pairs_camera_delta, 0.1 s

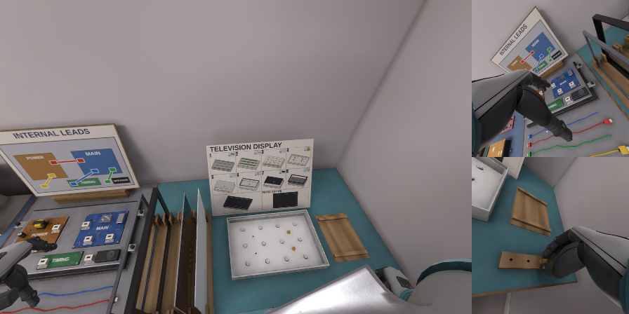R 444 408 604, 0 71 71, 44 -63 64, 17, tips 16 31 124, 24 63 125, 6 64 125. L -448 266 449, 0 71 70, 35 66 -67, 96, tips 15 12 123, 21 -106 124, 4 -106 125. Base. Head -20 45. Camera 751, 0 -71 -70

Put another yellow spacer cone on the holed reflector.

R: position x=+0 y=+6 z=+6 rotation rx=+0.0 ry=+0.1 rz=+0.0 grip=+1 thumb thumb_x=+0 thumb_y=-1 thumb_z=+0 middle middle_x=+0 middle_y=-1 middle_z=+0 | L: position x=+0 y=+0 z=+0
